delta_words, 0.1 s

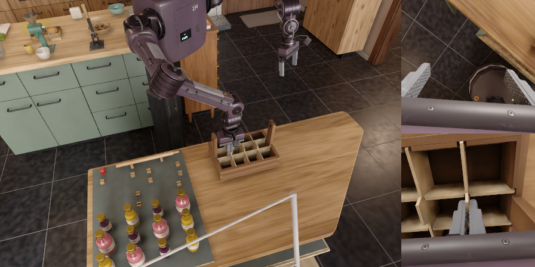R 86 989 856, 0 100 0, -97 0 -26, 3. L 388 787 1204, 13 99 -11, -67 0 -75, 110. Base. Camera 1070, -3 71 70, 100 5 0

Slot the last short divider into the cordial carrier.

R down 4 tipaway 0 close 3 B500500500
